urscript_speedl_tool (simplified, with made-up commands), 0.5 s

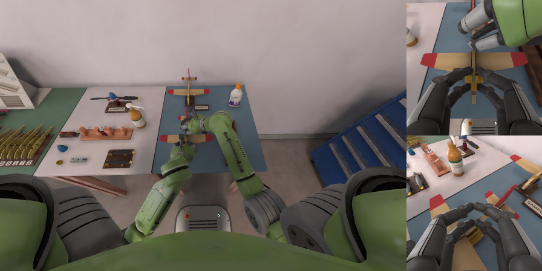R -93 574 420, -63 65 43, 57 0 82, 0, tips 18 -6 146, 18 7 146, -18 7 145, -18 -6 146. L -84 589 305, -1 71 71, 100 3 -1, 5, tips 18 11 146, 18 -10 146, -18 -13 147, -18 13 147. Base. Camera 708, 0 85 53, 100 0 0

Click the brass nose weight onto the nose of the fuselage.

right: speedl(in_tool([0.000, 0.000, 0.000, 0.00, 0.00, 0.00]), a=5)
right: rq_move(255)
right: set_thumb([0.000, 0.000, 0.000])
right: set_index([0.000, 0.000, 0.000])
right: set_middle([0.000, 0.000, 0.000])
right: set_ring([0.000, 0.000, 0.000])
left: speedl(in_tool([0.002, -0.001, -0.002, 0.00, 0.00, 0.00]), a=5)
left: rq_move(229)
left: set_thumb([0.000, 0.000, 0.000])
left: set_index([0.000, -0.002, 0.000])
left: set_middle([0.000, -0.002, 0.001])
left: set_ring([0.000, 0.002, -0.002])
set_base([0.000, 0.000, 0.000])
